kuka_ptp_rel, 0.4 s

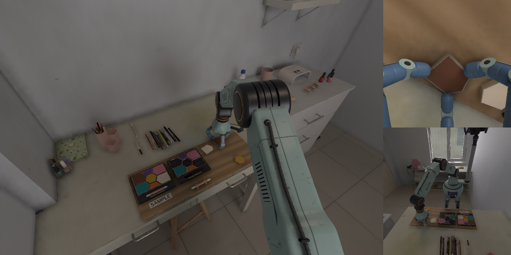R joints 23 48 72 5 50 -122, 544 -239 764, 0 0 -100, -12 99 0, 48, tips 0 -32 134, 28 16 134, -27 16 133. Torso joints 193. Base. Camera 51 172 1447, 65 -33 -68, -46 -89 0

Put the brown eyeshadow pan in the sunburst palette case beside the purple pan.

PTP_REL {A1 0.00, A2 0.11, A3 -0.11, A4 0.00, A5 0.01, A6 0.00}
GRIP(31.4)
SET_thumb({thumb_x 0.0, thumb_y -1.0, thumb_z 2.8})
SET_index({index_x -3.0, index_y -2.4, index_z -1.4})
SET_middle({middle_x 2.9, middle_y -1.3, middle_z -1.5})
